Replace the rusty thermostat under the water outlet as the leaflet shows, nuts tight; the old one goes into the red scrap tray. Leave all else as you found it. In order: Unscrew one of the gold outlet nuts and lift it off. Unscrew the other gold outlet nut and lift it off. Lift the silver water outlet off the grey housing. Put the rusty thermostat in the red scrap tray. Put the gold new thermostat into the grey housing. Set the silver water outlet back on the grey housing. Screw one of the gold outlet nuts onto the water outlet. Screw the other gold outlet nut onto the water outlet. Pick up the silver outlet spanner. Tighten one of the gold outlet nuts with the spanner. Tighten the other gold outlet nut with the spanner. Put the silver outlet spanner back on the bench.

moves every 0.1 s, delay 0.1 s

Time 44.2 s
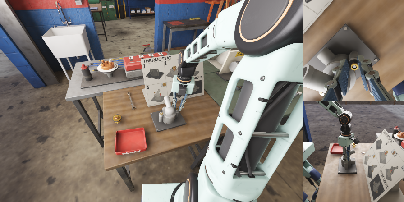C545 R537626364500600500598500479021e541509289

R501501499500525500500
R502500499500547500500
R502499498500557500500
R503500498500559499500
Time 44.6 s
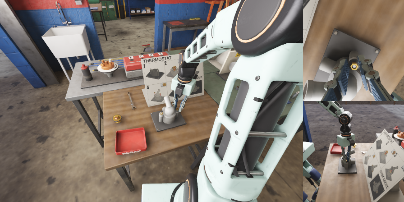C545 R537627363500600500561500421021e539509289

R502500497500559499500
R501500497500558500500
R500500497501558500500
R500500497501558500500
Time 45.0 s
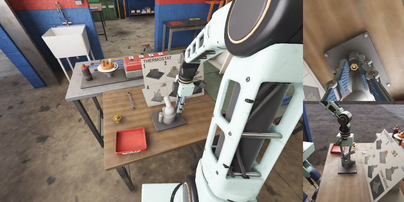C545 R538627362500600500477500403021e536508288

R499500497500554500500
R499500497500546500479
R499500498500528499500
R499499500500510500500
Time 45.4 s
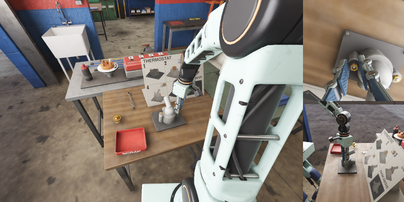C545 R537627361500600501429501430013e534508287

R500500500
hold
hold
R500500500500495500500
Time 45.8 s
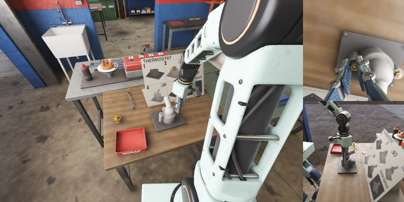C545 R537627361500600500429500429012e534508287

R500500501500475500500
R501500502499453500500
R501500503499443500500
R500500503500442500500
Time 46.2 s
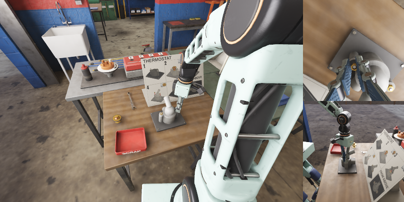C545 R538627362500600500480500402012e536508288

R499500503500442500500e510501501
R498500503500440500500
R498500502500440501500
R497500502499442501500
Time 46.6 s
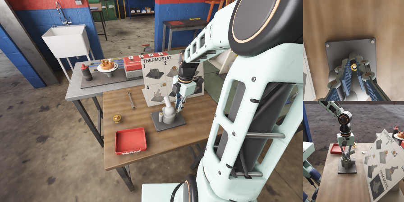C545 R537626363500600500572500430012e539509289

R497500501499446500500
R497500501500454500510
R498500500500472501509
R500500500500490500500
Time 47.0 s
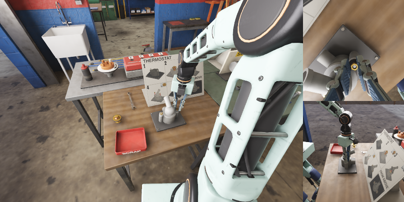C545 R537626364500600500598500478021e541509289

hold
R499500499500504500500
R500500499500522501500
R502499499500542500500
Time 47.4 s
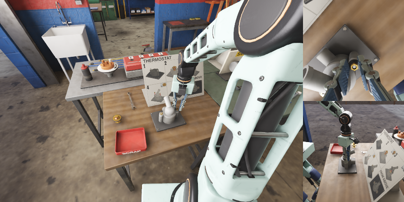C545 R537626363500600500591500458021e541509289

R503499499500551500500
R502499498500551500500
R502500498500547500500
R501500498500541500479
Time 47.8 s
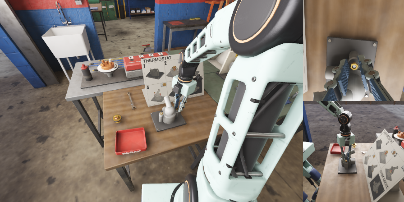C545 R538626363500600500545500411021e538509289

R501500498500524500500
R500500499500508500500
hold
R500500500
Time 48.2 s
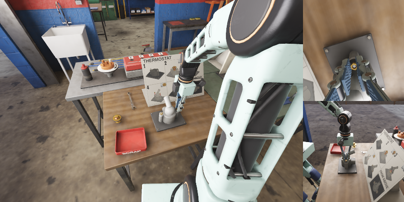C545 R538626362500600500525500403012e537508288

hold
hold
hold
R500500501500479500500
R499499502500459500500
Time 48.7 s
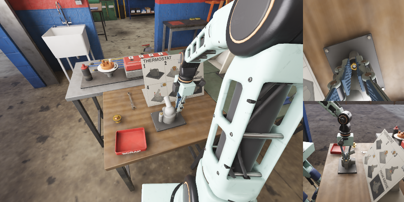C545 R538626363500600500537500407012e538508289

R499499502500452500500
R498499502500452500500
R498499502500456500500
R498498501500462500500
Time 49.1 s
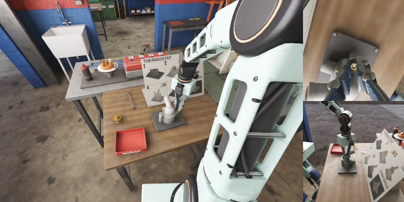C545 R537626363500600500592500460012e540509289

R499496501500477500500
R499493500
R501491500
R502491500
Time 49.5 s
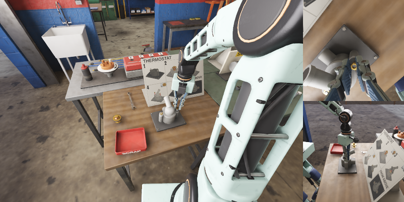C545 R537623364500600501596500473012e540508288

R501494501
R500498500
hold
hold
R509501501500505500500
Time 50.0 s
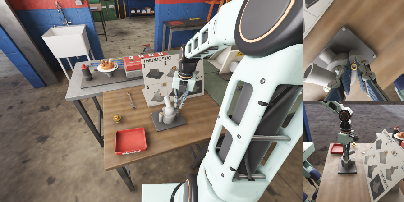C545 R537622364500600500596500472012e540508287

R519503501500512500500
R532509502500523500500
R541517502500534500500
R539531502500541500500e514509518
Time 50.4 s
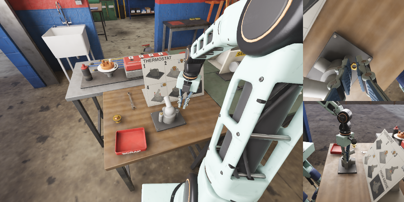C545 R547624364500600500586500448012e543509290

R530541501500541500500
R518542500501534499500
R507534500501524499500
R501523499501513499500
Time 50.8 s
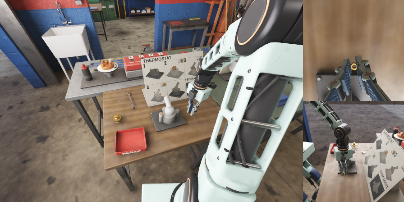C545 R559642365500600500543500410012e547515300

R500514500
R500506500
hold
hold
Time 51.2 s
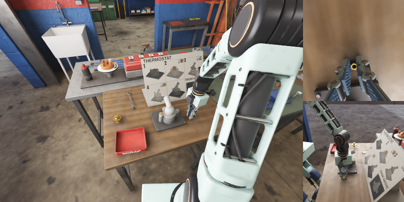C545 R559646365500600500539500408012e547516302

R500501500499500500510
hold
hold
R500501500
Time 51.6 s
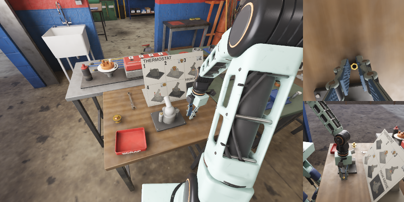C545 R559646365500600500539500408022e547516302

R500498500
R500494500
R495483498500504500497
R487468494501512500500
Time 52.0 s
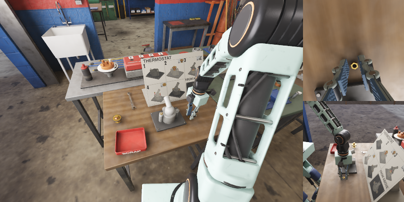C545 R559644364500600499538499408022e546514300

R478458490500518500500
R471456486500521500500
R466457485500521500500
R463457485499522500500
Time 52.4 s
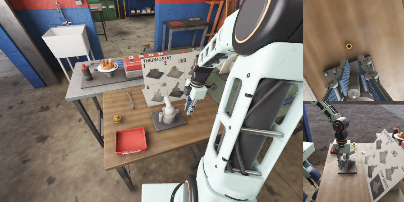C545 R546624359500600501508501400019e538507284

R459462486499520500500
R454468488499518500500
R449479493499514501500
R448494501499508501500
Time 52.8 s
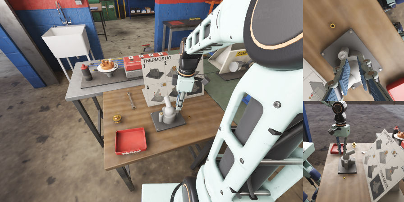C545 R529610354501600501483501401019e533504274

R456506506499505500500
R472511507
R486510506500501501500
R495505503
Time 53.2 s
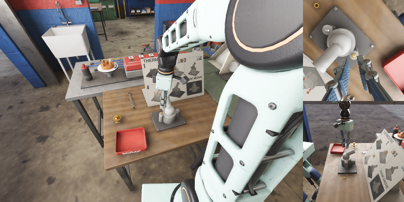C545 R513612356501600499477500403019e531505279

hold
R500500500
hold
R500505500
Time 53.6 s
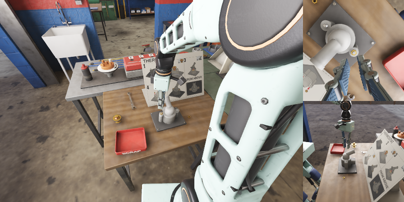C545 R512613356500600500476500403019e531506279

R499513498
R499521498
R499527499500501500500
R500525499
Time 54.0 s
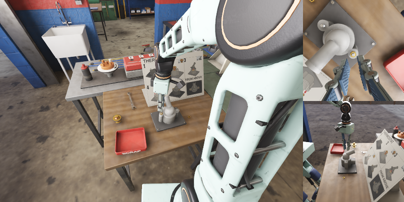C545 R512620356500600500476500403019e530507283

R500518499
R500509499
R500503500
hold
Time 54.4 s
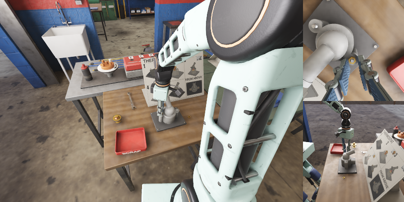C545 R512627355500600500475500403019e530507285

R500500500501500500481
hold
hold
hold
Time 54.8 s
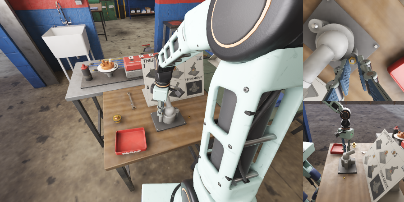C545 R512627355500600501475501403013e530507285

hold
hold
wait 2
R500500498499477500500
R500500497499453500500
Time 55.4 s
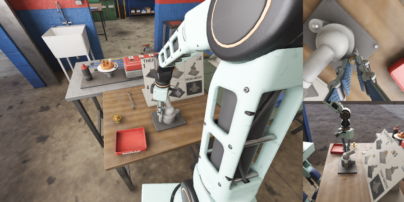C545 R512627355500600501479501402012e530507285

R500500496499445500500
R501500497499445500500
R502500497499445500500
R502500497499446500500
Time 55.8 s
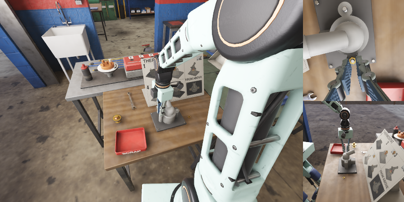C545 R512627354500600500558500419012e532507284

R502500498499449500500
R502500498499455500510e508500501
R502500499500473500509
R501500499500491500500
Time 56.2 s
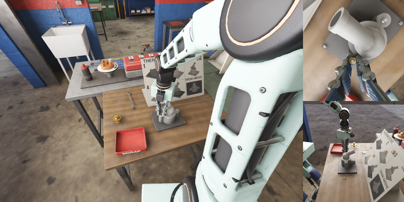C545 R513627353500600500597500478021e535507284

hold
R500500501499505500500
R499500502500526500500
R498500502500547500500
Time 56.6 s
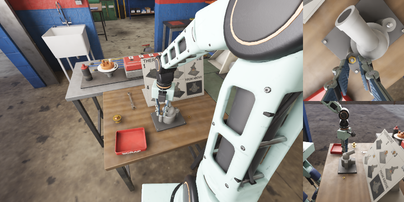C545 R513627354500600500593500464021e534507284

R497500501500557500500
R497500502500558500500
R498500503500559500500
R499500504500560500500
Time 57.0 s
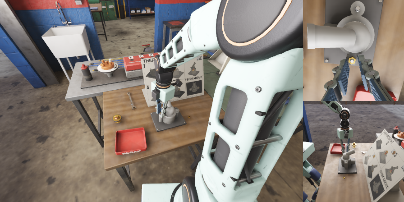C545 R512627354500600500542500409021e532507285

R500500504500559500500
R500500503500558499500
R501500502500554499500
R501500502501547500479
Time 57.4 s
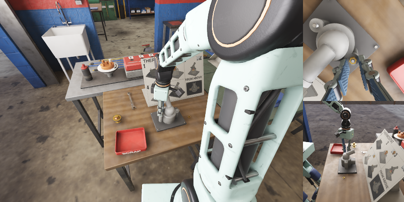C545 R512627356500600500457500410021e529507286

R501500501501528500500
R501500500500510500500
R500500500
R500500500500495500500
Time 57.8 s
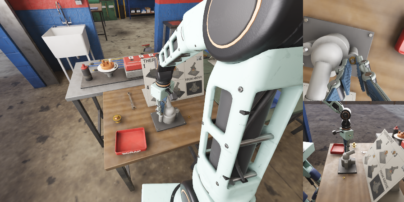C545 R513627356500600500428500430012e529507285

R499500499500475500500
R499500498500453500500
R499500497500443500500
R499500496500441500500
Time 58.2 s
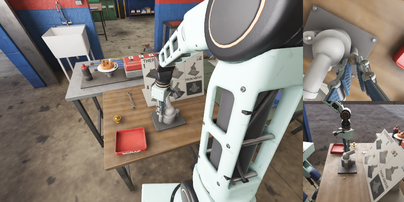C545 R512627355500600500480500402012e530507285

R500500496499441500500
R501500496499441500500
R502500497499441500500
R502500497499442500500
